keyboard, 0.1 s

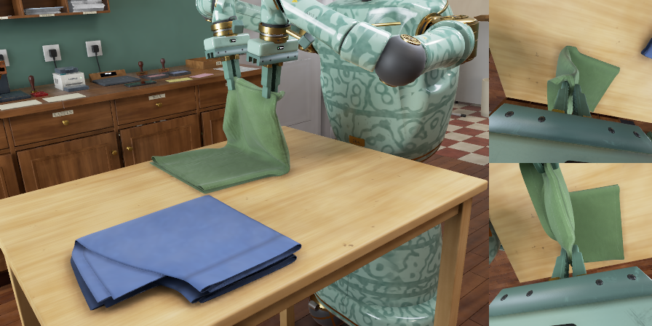R -36 206 1166, 11 98 -14, -81 0 -59, 8. L 48 206 1054, -9 98 14, -81 1 -59, 10. Base. Camera 406, -2 34 94, 100 5 0

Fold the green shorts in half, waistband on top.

R> a5 f6 s3 x2 L> a5 f6 s4 x5
